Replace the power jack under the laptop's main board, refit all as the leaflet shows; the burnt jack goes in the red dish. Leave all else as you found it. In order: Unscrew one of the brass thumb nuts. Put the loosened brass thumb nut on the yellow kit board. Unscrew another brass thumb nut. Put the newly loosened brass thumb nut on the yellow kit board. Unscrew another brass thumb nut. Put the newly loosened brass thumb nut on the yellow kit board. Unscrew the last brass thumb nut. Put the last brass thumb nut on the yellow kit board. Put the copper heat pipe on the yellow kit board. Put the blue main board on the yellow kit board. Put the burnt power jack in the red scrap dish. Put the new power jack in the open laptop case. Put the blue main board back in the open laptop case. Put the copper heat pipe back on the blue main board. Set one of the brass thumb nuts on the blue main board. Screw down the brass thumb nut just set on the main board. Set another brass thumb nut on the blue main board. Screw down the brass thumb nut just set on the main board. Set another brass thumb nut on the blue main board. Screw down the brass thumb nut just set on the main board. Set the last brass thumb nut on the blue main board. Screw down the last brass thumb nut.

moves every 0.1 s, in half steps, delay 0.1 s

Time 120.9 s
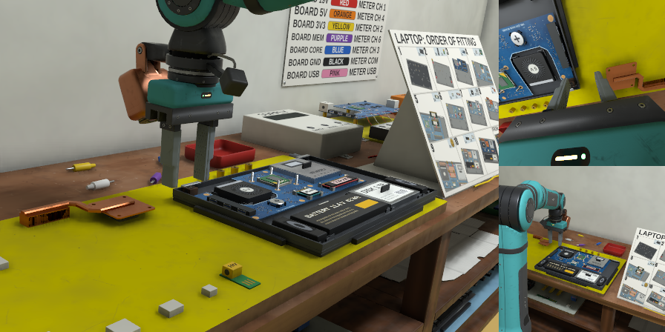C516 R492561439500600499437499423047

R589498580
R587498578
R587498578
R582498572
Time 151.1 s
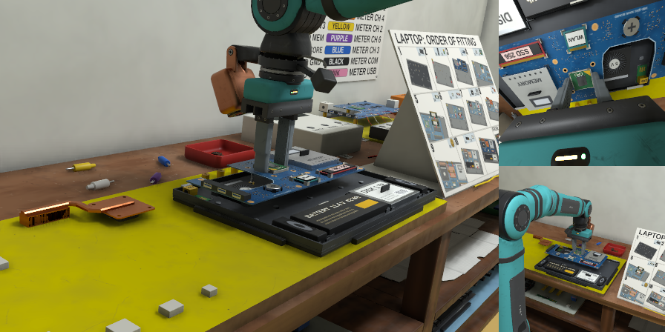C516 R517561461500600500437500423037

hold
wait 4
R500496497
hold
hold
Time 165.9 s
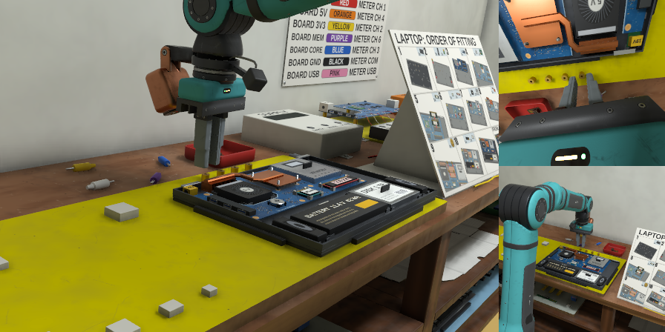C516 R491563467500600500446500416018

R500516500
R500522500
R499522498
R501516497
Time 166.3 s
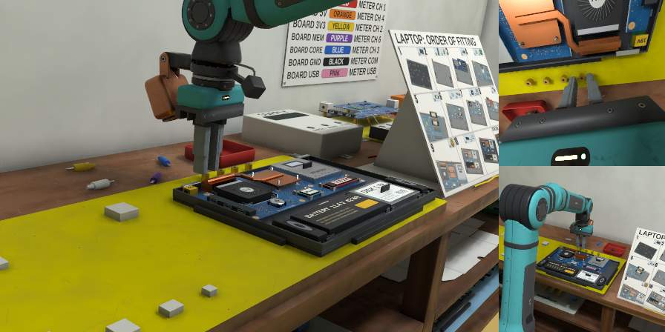C516 R491567467500600500446500416018

R502512499
hold
R502500499
hold
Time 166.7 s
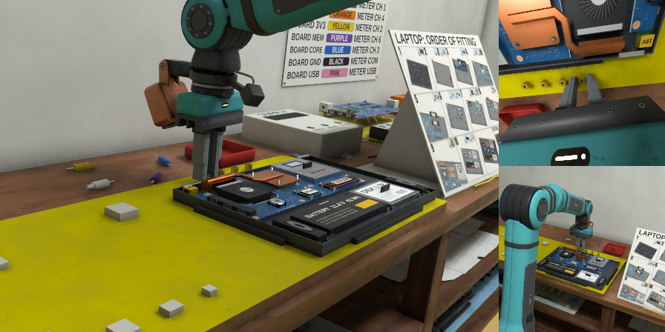C516 R491569467500600500446500416018

R501496497502500499481
hold
R502498499
hold
R502498499
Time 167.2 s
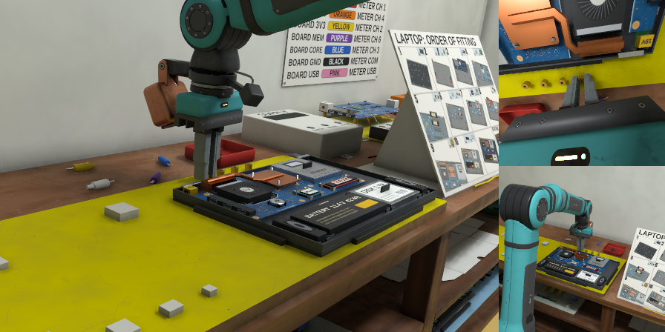C516 R491569467500600500446500416010

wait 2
R502488499500466500500
R502480499500430500500
R502474499500394500500
R504474498500378500500
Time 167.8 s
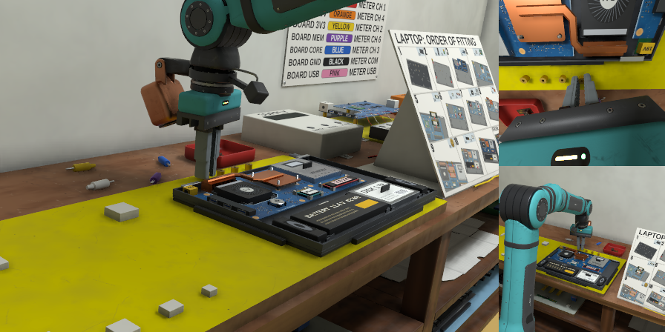C516 R491566467500600501477501403010

R509470496500368500500
R516466494500366500500
R528466489498368500500
R538472485498370499500
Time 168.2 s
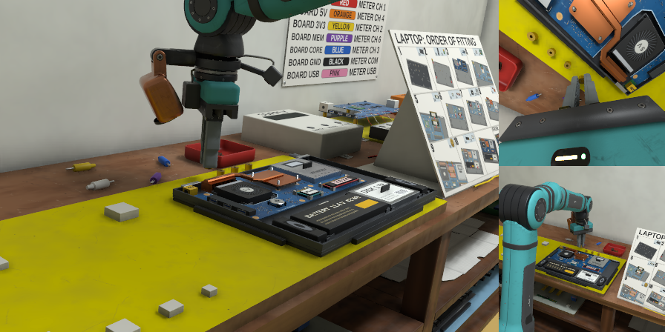C516 R493562466500600501547501412010

R548482482498372499500
R552490482500372500500
R553496482502372499500
R548496485502370499500
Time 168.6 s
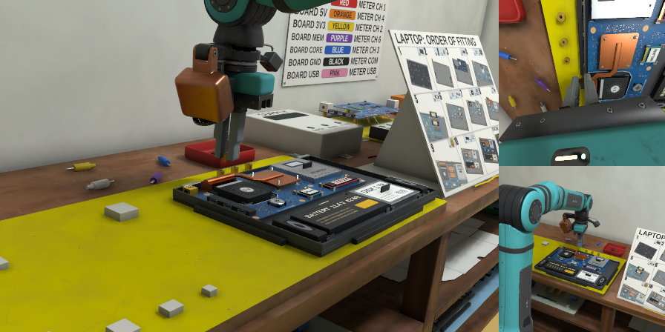C516 R501559463500600500596500471010

R542498486500374500500
R532500488500382498500
R522504490500402498500
R511502494501438498500
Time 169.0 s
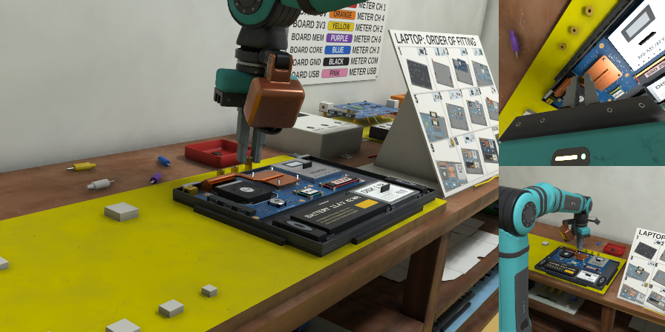C516 R508559461500600500586500551010

R506500497500472500500
hold
hold
hold
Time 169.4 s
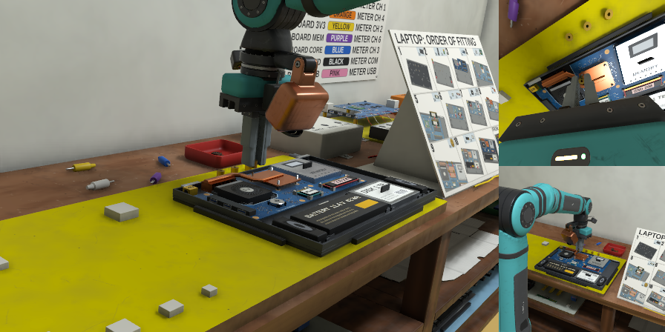C516 R509560461500600500579500561010

R501498498500500500500
R501500498
R501504498
R501506498
R501508498
R501508498
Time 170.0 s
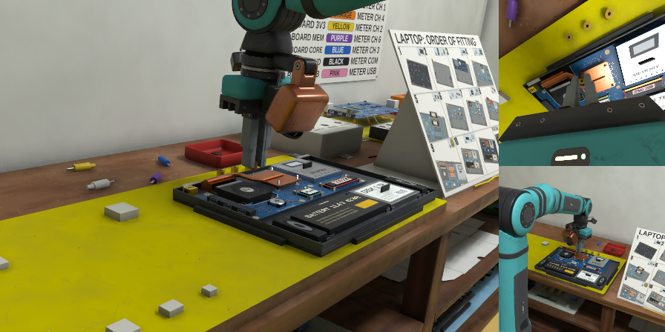C516 R509561461500600500579500561010

R501508498
R501506498500506500500
R501504498500536500500
R500502500500574500500
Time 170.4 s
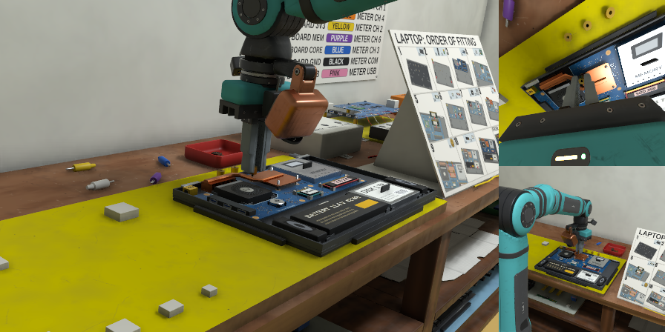C516 R509563461500600500580500559010

R501498498500608500500
R501498498500626500500
R501498498500632500500
R502498498500634500500
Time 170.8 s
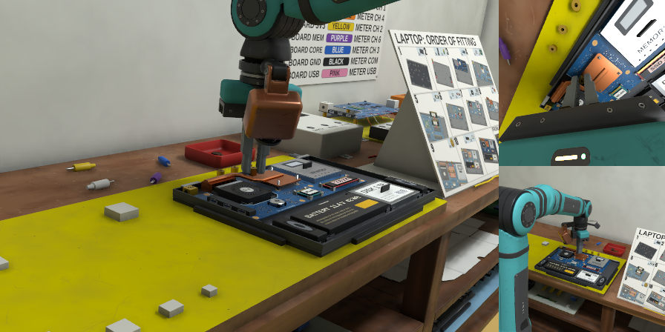C516 R509563461500600500600500499010

R502498500500636502500
R502498499501636502500
R502498499501636502500
R501498499500636500500
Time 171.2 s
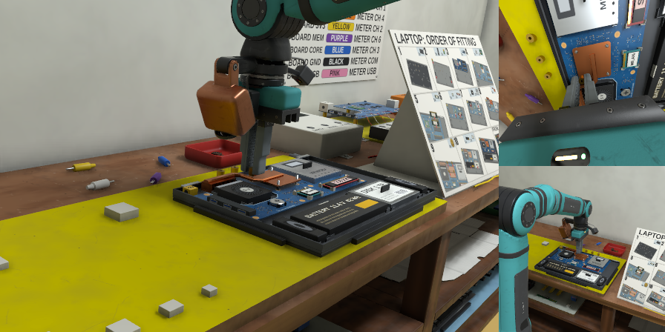C516 R509563461500600500566500425010

R501498498500636500500
R503498499500634500500
R502498498500634500500
R502498498500636500500
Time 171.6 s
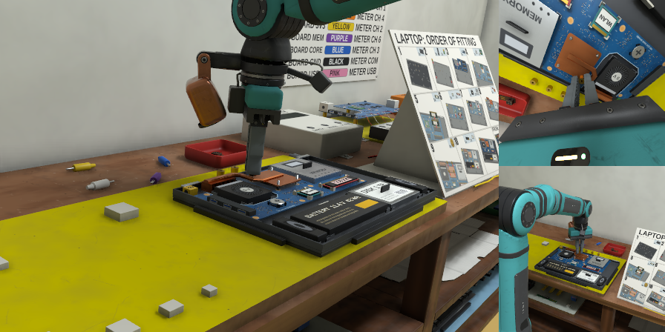C516 R509563461500600500479500402010

R502498498500636500500
R502498499500636500500
R502498499500636500500
R501498499500636500500
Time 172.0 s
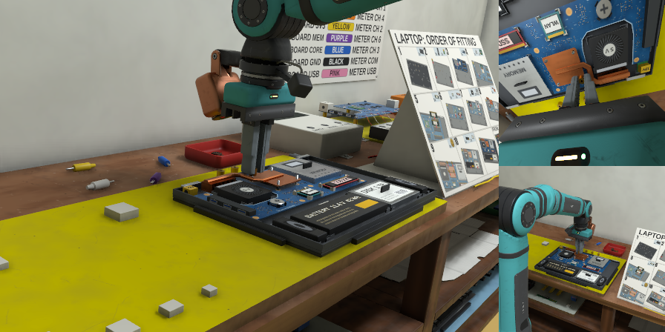C516 R509563461500600500413500450010

R501498498500634500500
R501498498500634500500
R502498498500634500500
R502498498500636500500
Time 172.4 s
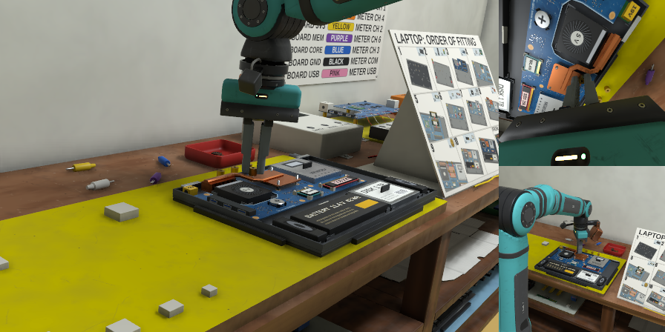C516 R509563461500600501402500521010

R501498497500636500500
R501498497500636500500
R500498497499636501500
R501498498499634502500
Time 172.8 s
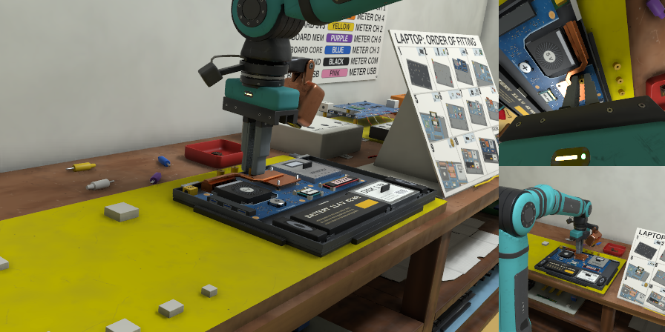C516 R509563461500600501450500587010

R501498498499626502500
R500498498500612500500
R500498498500574500500
R500498498500536500500
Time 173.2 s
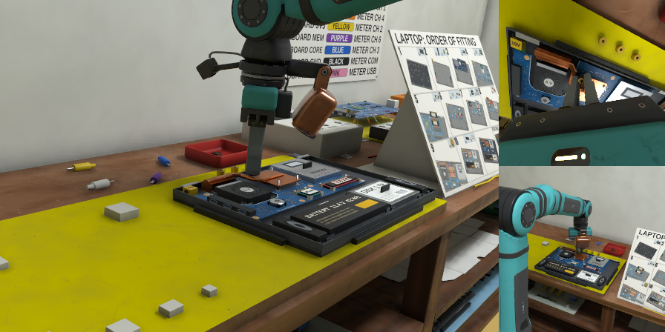C516 R509563461500600500522500598010

hold
hold
hold
R501498497500500500510
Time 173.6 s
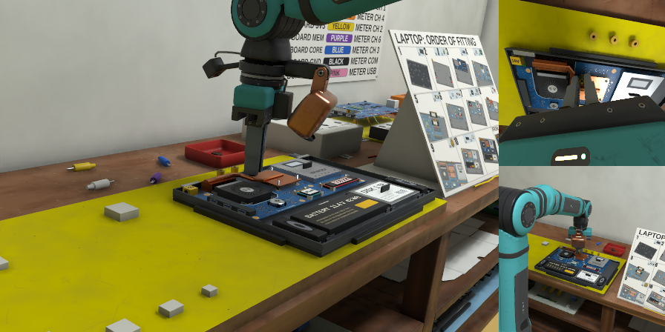C516 R509563461500600500531499595010

R501498497500500500507
hold
hold
R502496499500486500500
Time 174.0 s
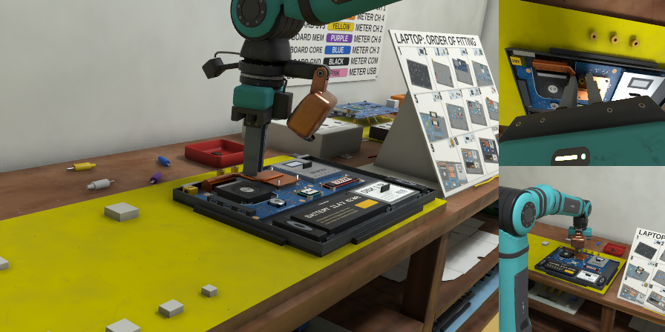C516 R509563461500600500531499595017

R500498500500462500500
R500498500500430500500
R500498500500398500500
R502496500500378500500
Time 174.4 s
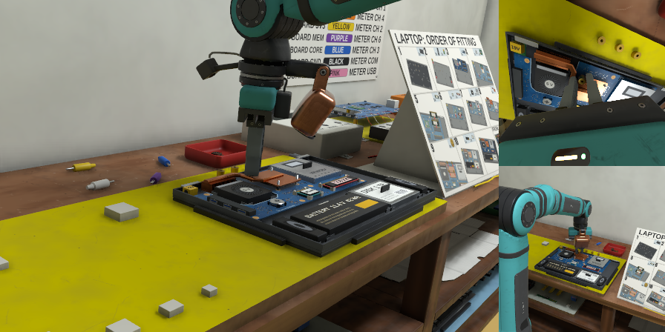C516 R509563461500600500495500600017

R502496498500368500500
R500498498500366500500
R501498498500366500500
R501498498500366500500
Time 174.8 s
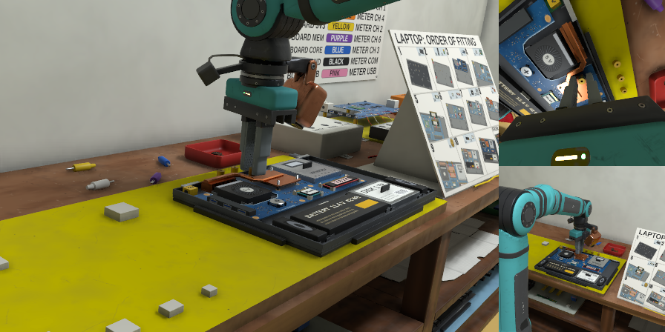C516 R508563461500600500424500565017

R502498499500364500500
R502498499500364500500
R502498499500364500500
R502496498500366500500
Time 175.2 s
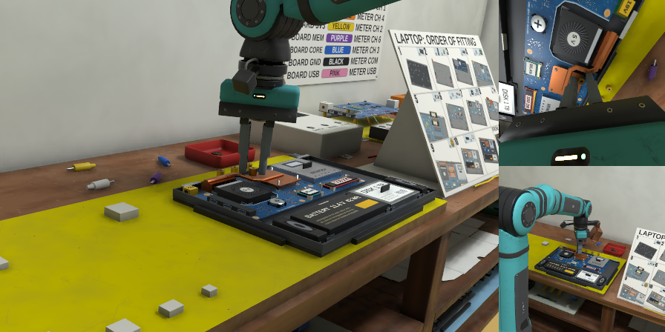C516 R509563461501600500401501487017

R502496498500366500500
R501498498499366502500
R501498498499366502500
R501498499500366500500
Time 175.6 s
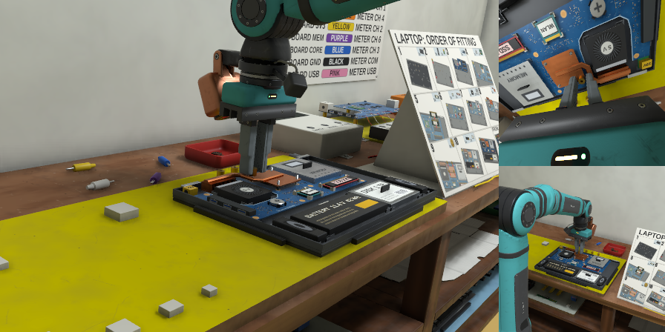C516 R509563461500600500443500418017

R502498499500366500500
R502498499500364500500
R502498500500364500500
R502496500500364500500
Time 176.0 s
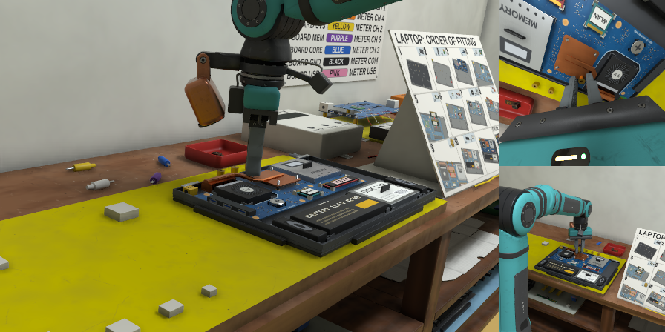C516 R509563461500600500532500405017

R500498498500366500500
R501498498500366500500
R501498498500366500500
R501498499500366500500
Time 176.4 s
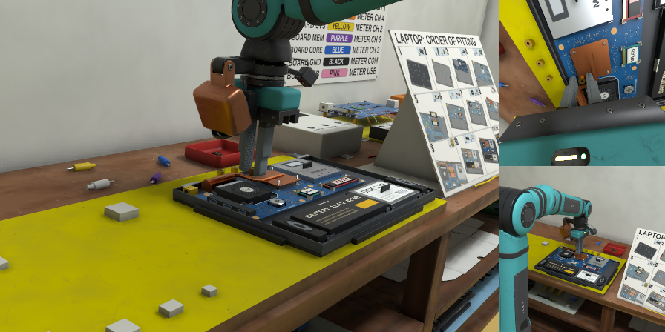C516 R509563461500600501587501450017

R502498499499366498500
R502498499499366498500
R500498500500372500500
R500496498500392500500
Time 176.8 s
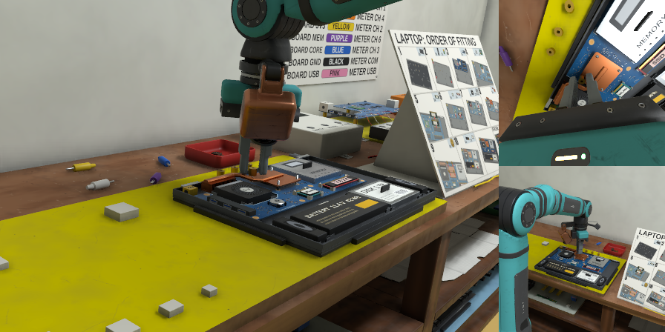C516 R509563461500600500596500530017

R501496498500420500482
R501498498500456500500
R501498498500482500500
hold
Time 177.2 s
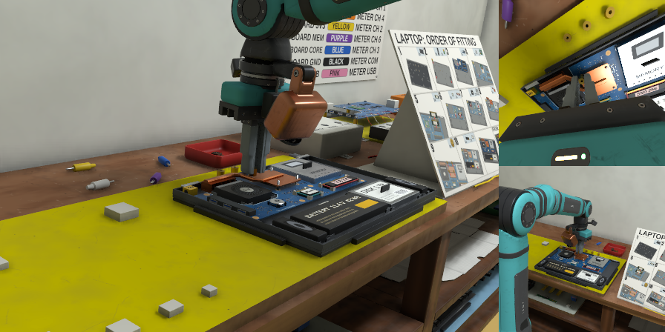C516 R509563461500600500579500561010

R501498498500514500500
R501498498500548500500
R501498498500586500500
R501498498500614500500
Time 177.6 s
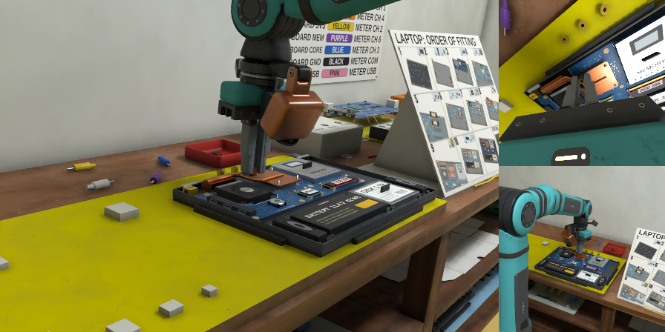C516 R509563461500600500595500532010

R501498498500628500500
R500498498500634500500
R500498498500636500500
R502498500500636500500
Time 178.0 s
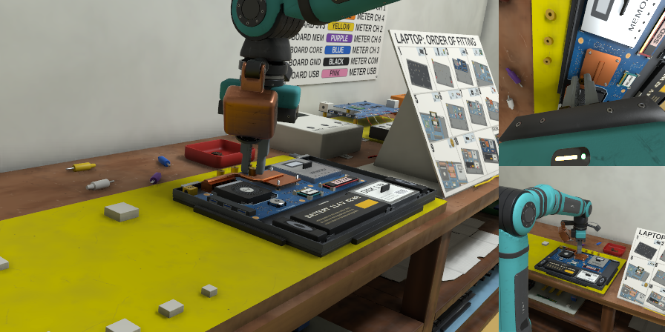C516 R509563461500600500588500453010

R502498499501636502500
R502498499501634502500
R501498499501634501500
R501498498500636500500
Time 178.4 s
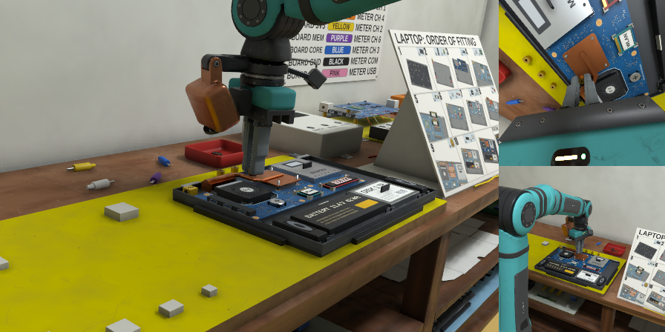C516 R509563461500600500535500406010

R501498498500636500500
R500498498500636500500
R502498498500636500500
R502498499500636500500
